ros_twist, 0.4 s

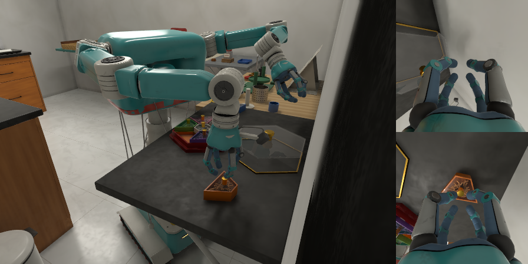R 621 -175 79, 0 1 -100, -31 -95 -1, 28, tips 0 -21 123, 20 0 123, 0 20 123, -21 0 123. L 596 181 190, 74 -14 -66, 39 89 25, 28, tips 0 21 123, 20 0 123, 0 -21 123, -20 0 123. Base. Camera 963 -538 431, -69 57 -45, 64 77 0

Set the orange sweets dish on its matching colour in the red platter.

right_twist: {linear: {x: 0.001, y: 0.000, z: -0.004}, angular: {x: 0.00, y: 0.01, z: 0.01}}
right_gripper: {position: 0.028}
right_thumb: {thumb_x: 0.000, thumb_y: 0.000, thumb_z: 0.000}
right_index: {index_x: 0.000, index_y: 0.000, index_z: 0.000}
right_middle: {middle_x: 0.000, middle_y: 0.000, middle_z: 0.000}
right_ring: {ring_x: 0.000, ring_y: 0.000, ring_z: 0.000}
left_twist: {linear: {x: 0.000, y: 0.000, z: 0.000}, angular: {x: 0.00, y: 0.00, z: 0.00}}
left_gripper: {position: 0.028}
left_thumb: {thumb_x: 0.000, thumb_y: 0.000, thumb_z: 0.000}
left_index: {index_x: 0.000, index_y: 0.000, index_z: 0.000}
left_middle: {middle_x: 0.000, middle_y: 0.000, middle_z: 0.000}
left_ring: {ring_x: 0.000, ring_y: 0.000, ring_z: 0.000}
cmd_vel: {linear: {x: 0.000, y: 0.000}, angular: {z: 0.000}}
